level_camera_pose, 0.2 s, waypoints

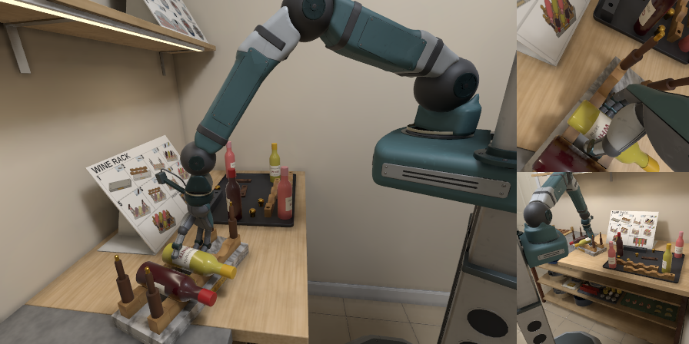R -190 383 511, -38 76 -53, 33 65 69, 55, tips 15 12 124, 21 81 125, 4 82 126. Base. Camera 462, -1 34 94, 100 4 0
R453596378462576447533565569055t500500500i500500500m500500500 B500500500

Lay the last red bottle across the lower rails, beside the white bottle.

R453592379462576447533565569055t499499500m500501500
